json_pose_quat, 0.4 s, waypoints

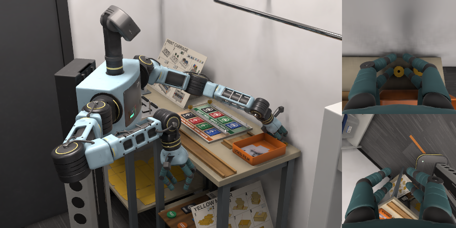R 364 -299 191, 17 0 -98, -98 0 -17, 30, tips 19 -23 131, 19 23 131, -19 23 131, -19 -23 131. L 669 407 15, 43 42 -80, 70 -72 0, 11, tips 19 15 131, 19 -13 130, -19 -18 131, -19 18 132. Base. Camera 636 -1456 1018, -22 87 -44, 97 24 -2
{"right": {"position": [0.364, -0.299, 0.191], "rotation": [0.062, -0.706, 0.703, -0.062], "gripper": 0.030, "thumb": [0.019, -0.023, 0.131], "index": [0.019, 0.023, 0.131], "middle": [-0.019, 0.023, 0.131], "ring": [-0.019, -0.023, 0.131]}, "left": {"position": [0.669, 0.407, 0.015], "rotation": [0.118, -0.878, -0.358, -0.295], "gripper": 0.011, "thumb": [0.019, 0.015, 0.131], "index": [0.019, -0.013, 0.130], "middle": [-0.019, -0.018, 0.131], "ring": [-0.019, 0.018, 0.132]}, "base": [0.000, 0.000, 0.000]}

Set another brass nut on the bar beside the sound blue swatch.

{"right": {"position": [0.365, -0.298, 0.191], "rotation": [0.062, -0.706, 0.703, -0.061], "gripper": 0.031, "index": [0.019, 0.024, 0.131]}, "left": {"position": [0.668, 0.405, 0.023], "rotation": [0.118, -0.877, -0.359, -0.297], "gripper": 0.016, "thumb": [0.019, 0.016, 0.131], "index": [0.019, -0.016, 0.131], "middle": [-0.019, -0.014, 0.132], "ring": [-0.019, 0.014, 0.131]}, "base": [0.000, 0.000, -0.001]}
